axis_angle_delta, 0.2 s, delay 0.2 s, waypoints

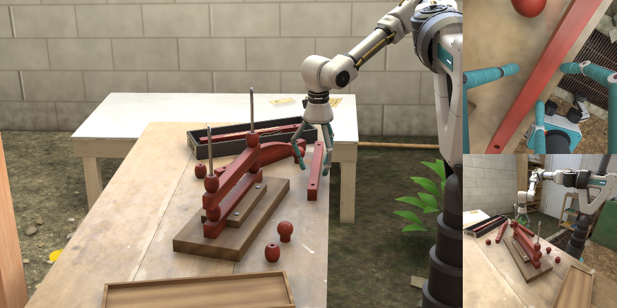R 279 -492 745, 0 0 -100, -99 16 0, 70, tips 0 -41 199, 36 21 200, -35 21 199. Base. Camera 494 1457 1612, 2 -92 -39, -100 0 -4

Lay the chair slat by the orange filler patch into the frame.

position: 0.0 0.0 -0.2; rotation: -0.09 -0.86 -0.50 0.1; gripper: 6.3; thumb: 0.0 0.6 0.0; index: -0.5 -0.3 0.0; middle: 0.5 -0.2 0.0
base: 0.0 0.0 0.0
